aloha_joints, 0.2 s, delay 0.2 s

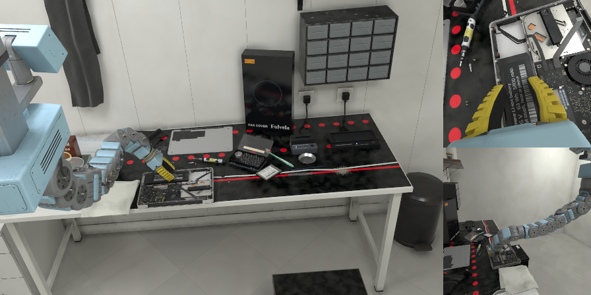R joints 15 20 -7 7 -41 -29 -92, 769 -229 32, 1 -56 -83, -100 -2 0, 41. Torso joints 234. Base. Camera -820 -516 1259, 82 3 -57, -3 -100 -8
[0.254, 0.349, -0.116, 0.118, -0.715, -0.499, -1.603, 0.45, 0.234, 0.000, 0.000, 0.000]

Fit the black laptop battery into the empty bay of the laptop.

[0.255, 0.343, -0.119, 0.128, -0.719, -0.505, -1.618, 0.42, 0.233, 0.000, 0.000, 0.000]
